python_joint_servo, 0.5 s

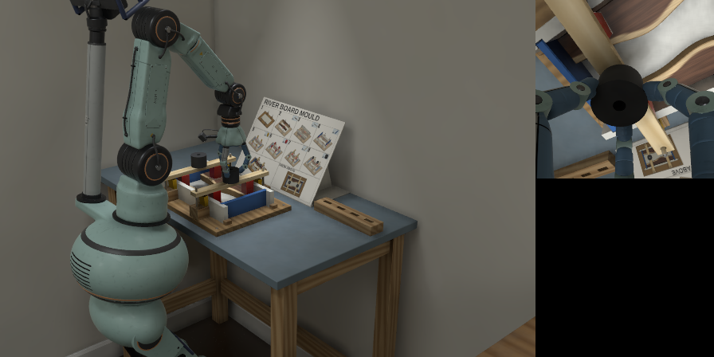R joints -3 -4 134 0 42 -26, 294 15 142, -1 0 -100, 88 48 -1, 43, tips 0 -35 146, 23 13 145, -24 13 145. Torso joints 270. Base. Camera -955 -1598 931, 61 70 -37, 75 -66 0
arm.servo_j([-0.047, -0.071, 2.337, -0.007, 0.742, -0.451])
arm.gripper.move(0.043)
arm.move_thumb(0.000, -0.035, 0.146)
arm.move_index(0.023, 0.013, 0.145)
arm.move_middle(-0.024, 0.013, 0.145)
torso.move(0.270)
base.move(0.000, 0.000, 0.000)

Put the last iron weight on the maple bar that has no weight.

arm.servo_j([-0.046, -0.124, 2.318, -0.004, 0.812, -0.454])
arm.gripper.move(0.092)
arm.move_thumb(0.000, -0.059, 0.146)
arm.move_index(0.049, 0.028, 0.146)
arm.move_middle(-0.050, 0.028, 0.146)
